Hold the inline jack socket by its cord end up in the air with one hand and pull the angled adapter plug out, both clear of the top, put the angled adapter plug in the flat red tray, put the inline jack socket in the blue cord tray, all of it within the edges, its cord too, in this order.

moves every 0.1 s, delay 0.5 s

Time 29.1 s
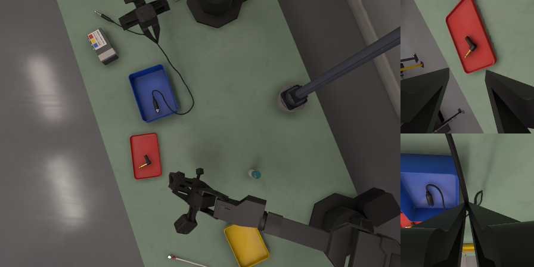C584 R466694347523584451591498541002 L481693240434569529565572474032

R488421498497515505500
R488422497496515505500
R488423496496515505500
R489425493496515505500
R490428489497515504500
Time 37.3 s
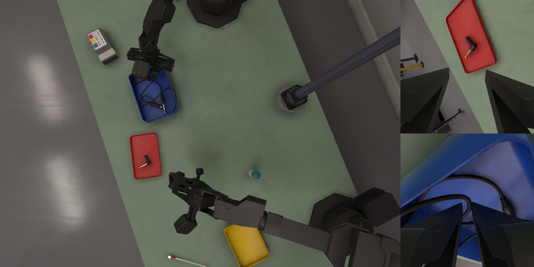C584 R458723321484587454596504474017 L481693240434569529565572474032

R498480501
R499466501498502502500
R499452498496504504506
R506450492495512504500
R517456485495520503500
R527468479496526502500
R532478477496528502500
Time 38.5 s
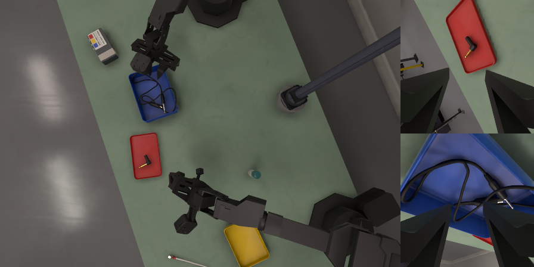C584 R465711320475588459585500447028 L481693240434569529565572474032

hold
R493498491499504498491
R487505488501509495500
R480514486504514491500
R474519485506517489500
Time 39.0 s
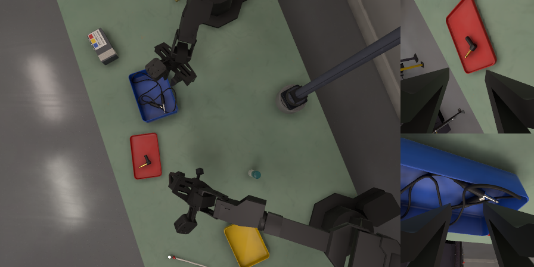C584 R473709316463587467567500426028 L481693240434569529565572474032

R477521487505515490500
R483520490504511493500
R489518493
R493514495500503499500
R495508496
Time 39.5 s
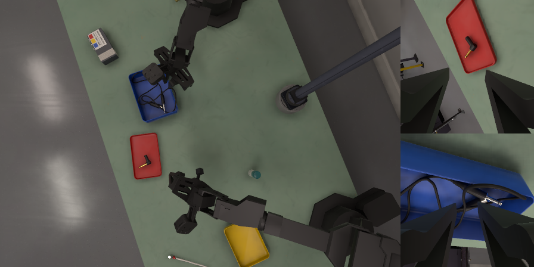C584 R470713313466590474560500420019 L481693240434569529565572474032

hold
hold
R496497499499501501481
R496496499
hold
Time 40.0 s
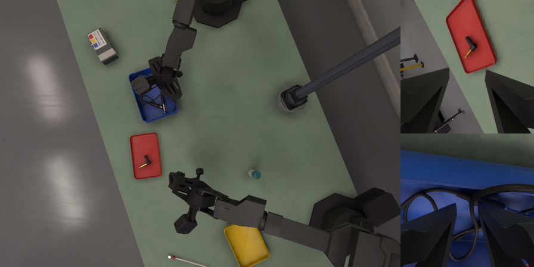C584 R466723312472595484551501414019 L481693240434569529565572474032

hold
hold
hold
R496496498
R491495499
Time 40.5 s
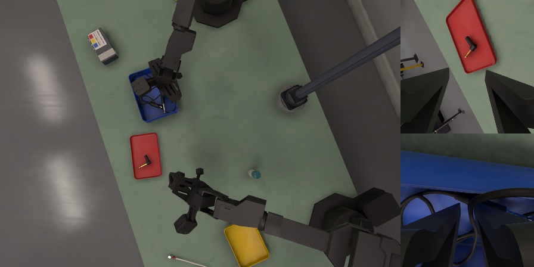C584 R466724311471594484551501414003 L481693240434569529565572474032

R485495500498501501500
R480496503497502501500
R479497506496503502500
R482499509496504502500
R487501512497505502500
R491499510
hold
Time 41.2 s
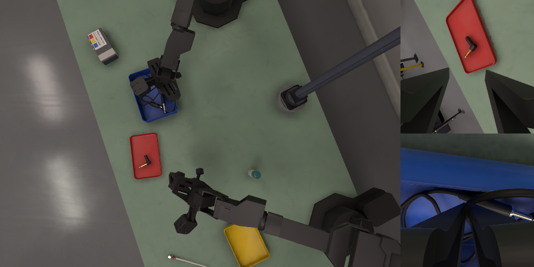C584 R463725312471594484550501414002 L481693240434569529565572474032

hold
hold
hold
R498493496498500501500
hold
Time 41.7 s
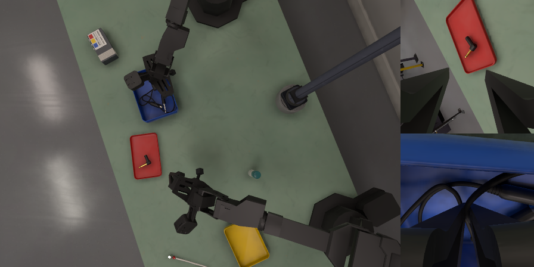C584 R459727316469594484546500411002 L481693240434569529565572474032

hold
hold
R498493496498500501516
hold
hold
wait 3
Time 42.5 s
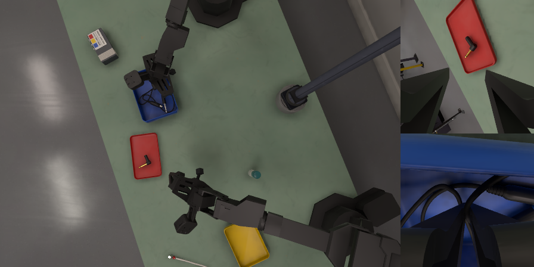C584 R459727316469594484546500411002 L481693240434569529565572474032

R498492496
R498485497
R498475499497501502500
R499460498496500502500
R501446496495499503537
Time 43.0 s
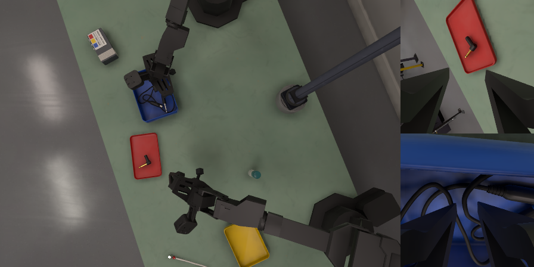C584 R459727316469594484546500411018 L481693240434569529565572474032

R505439500494497504500
R511436507493494505500
R519439519492489507500
R526448534492484509500
R529456546493481510500
R530460551493480511500
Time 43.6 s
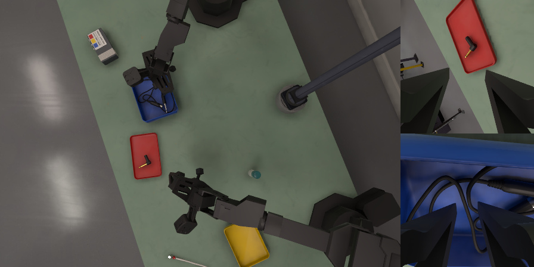C584 R460719318469594485546501411027 L481693240434569529565572474032

R527467546493482509500
R522475537494486507500
R514484525496492505500
hold
R503494506
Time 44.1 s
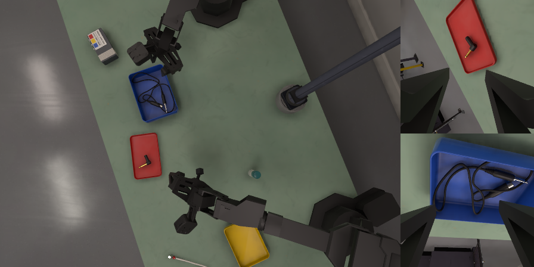C584 R468700330465589472562499421055 L481693240434569529565572474032

hold
hold
hold
hold
hold
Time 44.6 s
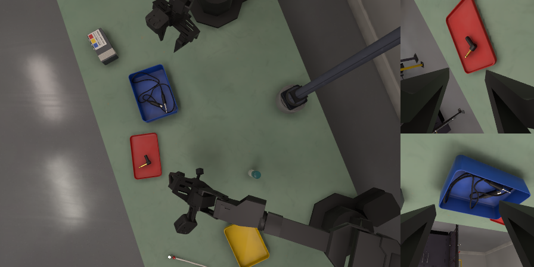C584 R475693341463585462573501432055 L481693240434569529565572474032

hold
hold
hold
hold
hold
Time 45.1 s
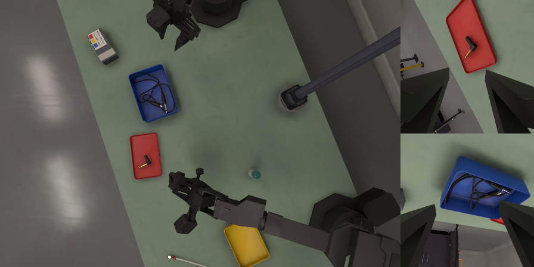C584 R475692342463585462573501431055 L481693240434569529565572474032

hold
hold
hold
hold
hold
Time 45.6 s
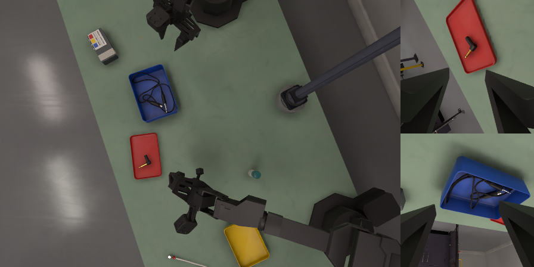C584 R475693342463585462573501431055 L481693240434569529565572474032

done
